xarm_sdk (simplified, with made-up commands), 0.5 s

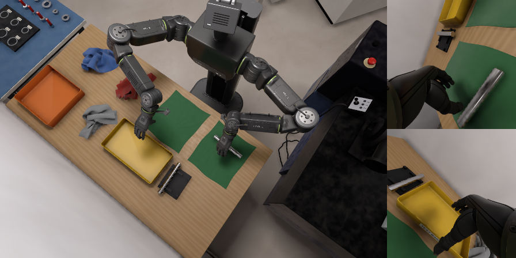R 554 -74 991, 0 0 -100, 100 0 0, 81, tips 13 -10 103, 18 89 104, 3 90 105, -11 90 102, -24 88 86. L 404 279 898, -6 36 -93, -97 21 15, 42, tips 13 -12 104, 18 -67 105, 3 -67 105, -10 -67 102, -23 -69 92. Base. Camera 705 287 2095, -24 -16 -96, -55 84 0
right.set_servo_cartesian([554.4, -73.9, 990.9, -179.9, 0.1, 90.0])
right.set_gripper_position(850)
right.move_thumb(12.5, -10.3, 103.3)
right.move_index(17.8, 89.0, 104.3)
right.move_middle(3.3, 89.6, 105.3)
right.move_ring(-10.6, 89.9, 102.2)
right.move_little(-23.7, 87.8, 85.8)
left.set_servo_cartesian([403.8, 279.2, 897.7, 171.1, 19.5, -105.2])
left.set_gripper_position(447)
left.move_thumb(12.8, -11.9, 104.4)
left.move_index(17.6, -66.6, 105.1)
left.move_middle(3.3, -67.1, 104.9)
left.move_ring(-10.3, -67.1, 102.0)
left.move_little(-23.4, -69.0, 91.6)
base.move(0.0, 0.0, 0.0)

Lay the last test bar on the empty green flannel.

right.set_servo_cartesian([554.2, -73.7, 991.1, -180.0, 0.1, 90.1])
left.set_servo_cartesian([408.2, 278.3, 903.2, 171.2, 19.5, -105.1])
left.set_gripper_position(448)
left.move_index(17.4, -66.6, 105.1)
left.move_middle(3.4, -67.3, 104.9)
left.move_ring(-10.3, -67.0, 101.9)
left.move_little(-23.7, -68.3, 92.4)
